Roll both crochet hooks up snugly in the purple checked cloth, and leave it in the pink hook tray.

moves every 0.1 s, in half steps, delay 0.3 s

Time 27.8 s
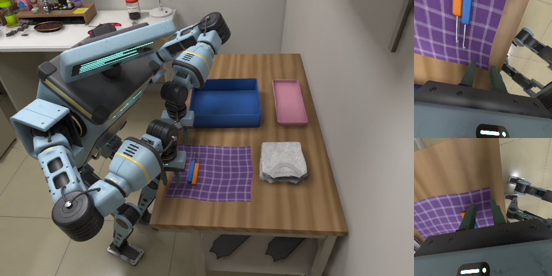C542 R460713426500600500400500508032e415669365 L464713478500600500400500508032e499633542

R496536498 L499534498500492500500e502508486
R498526501 L500526500
R501518502 L500518500
R500510500 L500510500
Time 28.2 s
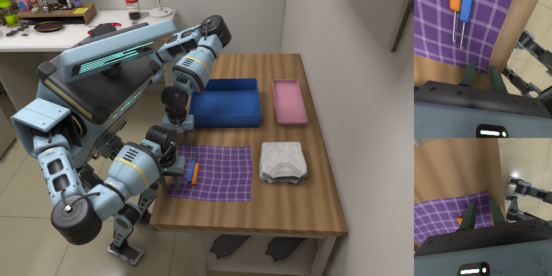C542 R459719426500600500400500508032e413672365 L464719478500600500400500501032e500635540

hold
R500504500500502500500
R500504500500502500492 L500504500500500500490
L500504500500500500490
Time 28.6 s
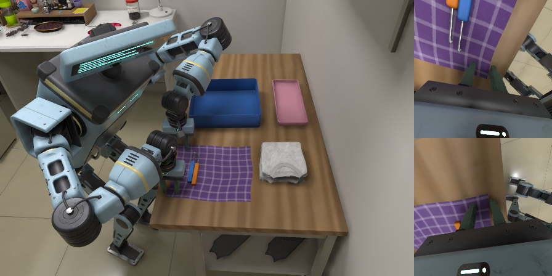C542 R458723426500600500400500508033e413674365 L464723478500600500400500499032e500636538

R499504498501500502497 L500504500501500502490
hold
hold
R499504498500500503491 L498504501498500501492
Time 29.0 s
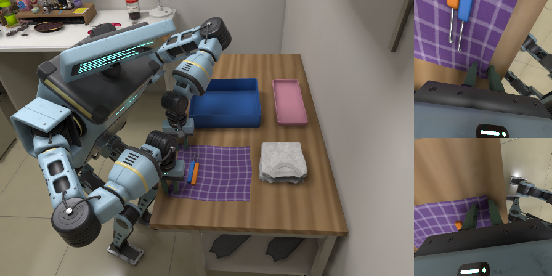C542 R459723426501600500400501508025e413674365 L464723478501600500400501499023e500636538

hold
hold
hold
R497504500500500500494 L500504500501500502494
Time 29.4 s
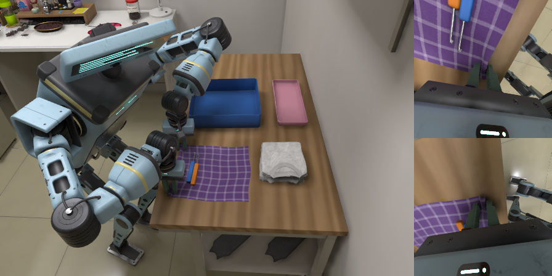C542 R459723426501600500400501508014e412674364 L464723478501600500400501499015e500636538

hold
R498504497 L498504501
R499504498500500503495
R499504498
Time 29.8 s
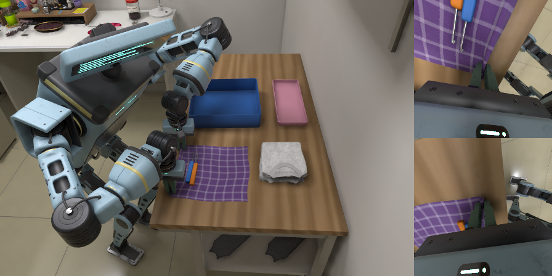C542 R459723426501600500400501508007e412674364 L464723478500600500400500499008e500636538

hold
hold
hold
hold
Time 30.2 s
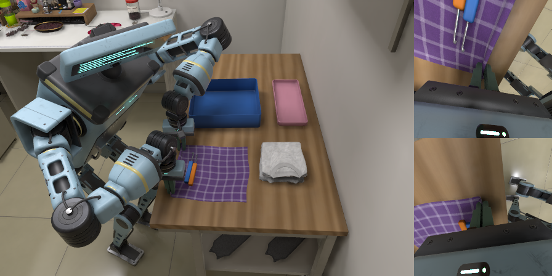C542 R458723426500600500400500508002e413674365 L464723478500600500400500499008e500636538

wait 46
R499494498 L498494501
R498484501 L500484500
R500484500 L500484500
L500494500
R500500500
hold
hold
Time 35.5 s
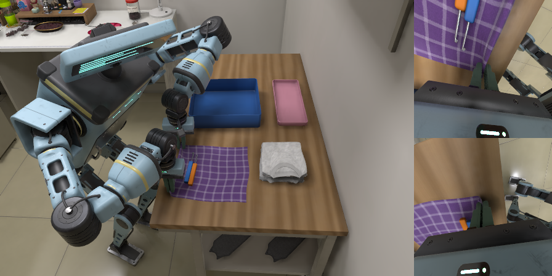C542 R458721426500600500400500508002e413673365 L464721478500600500400500499008e500635539

R514482499 L514484499500504500500
R532464498 L529468498500506500500
R549464498 L543468497500506500500
R559476495 L555478495500506500500
R563496494 L559496495500506500500e505508519
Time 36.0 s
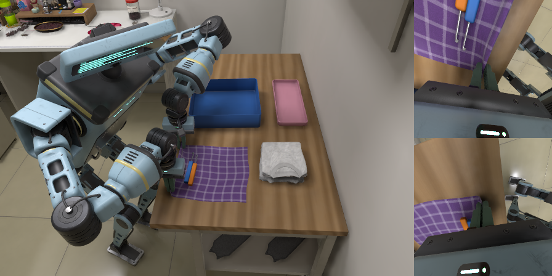C542 R459719426500600500400500508002e413673365 L465719477500600500400500500008e500635540

R562514495 L556514494500506500500e507514512
R552528495 L548526496500506500500e508518507
R540532496499500498522 L537528499500504500516e508522504
R522522498 L520520500
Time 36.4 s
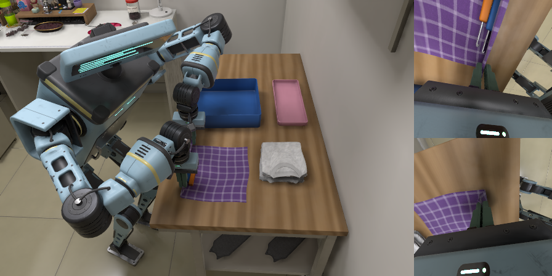C542 R471714425499600500400499508002e420670369 L476715476500600500400500505008e501635546

R507508499
hold
R503500500 L504500499
R522498498 L523498497
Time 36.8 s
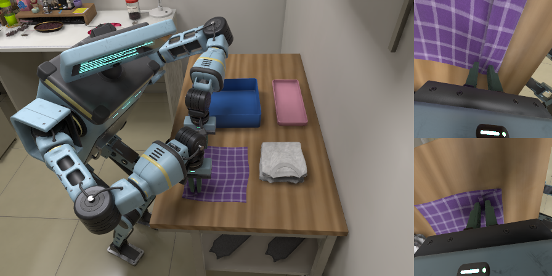C542 R480720424499600499400500508019e424673372 L484720476499600500400499508024e502639547

R543494497 L545494496
R563484494e531486527 L565484495
R576476494500500500508e542476538 L578476495500502500508
R583474493 L583474493
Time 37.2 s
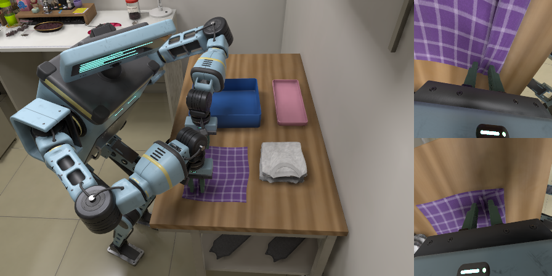C542 R482720424500600499400500508024e425673373 L486720476500600500400500508024e502640547

R585478492 L585478492
R585484492 L588486492
R582490495 L583492493e501506489
R568496496 L569496494
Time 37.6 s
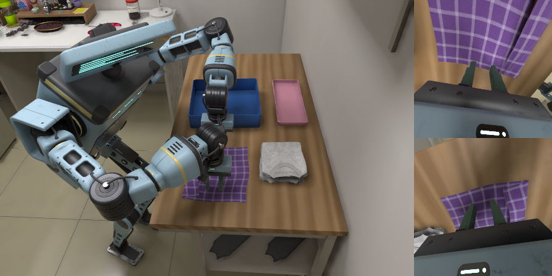C542 R500715422499600500400499508032e436668384 L504715474500600500400500509032e503642549

R550498496 L550498496
R528500496 L526502498
L509500498
hold
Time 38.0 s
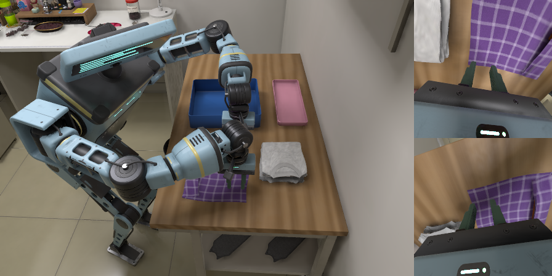C542 R514713421499600500400499508032e443666394 L519713473500600500400499509032e504643547

hold
R499520496500502500500 L502520493500492500500
R498538491500506500500 L504538489500488500500
R498544491 L504544492500490500500
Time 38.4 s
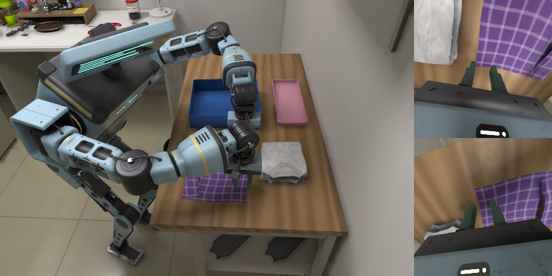C542 R518713421500600500400500508032e445666397 L522713473500600500400500509032e504644547

R499536496500504500500 L502534496500494500500
R500526500500502500500 L500526500
R500518500 L500518500
R500510500 L500510500
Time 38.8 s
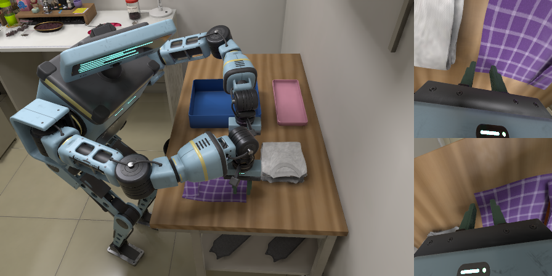C542 R518719420500600500401500511032e445669396 L523719471500600500400500503032e504647544

hold
hold
R500504500500500500490 L500504500500500500490
R500504500500500500490 L500504500500500500490
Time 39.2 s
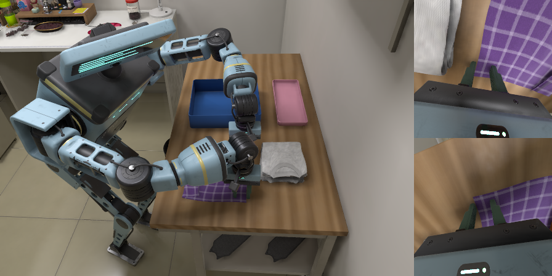C542 R517723420500600500401500512032e445672396 L523723471500600500400500501032e505649544

hold
hold
R502504499500500500492 L501504502500500500492
hold
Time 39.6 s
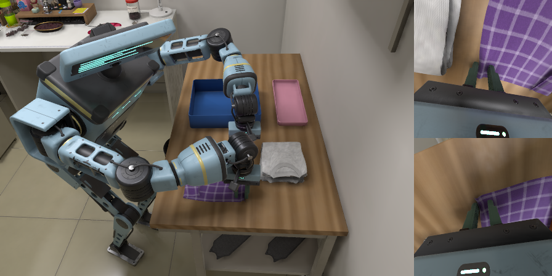C542 R517723420500600500401500512022e444672396 L523723471500600500400500501022e505649544

hold
hold
R502504499500500500494 L501504502500500500494
hold
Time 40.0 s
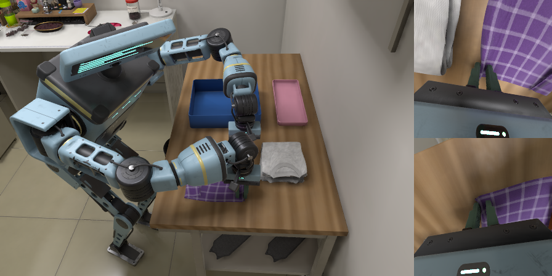C542 R517723419500600500401500512015e445672396 L523723471500600500400500501015e505649544

hold
hold
L501504502502500499495
hold
R500504497 L501506502500500500500
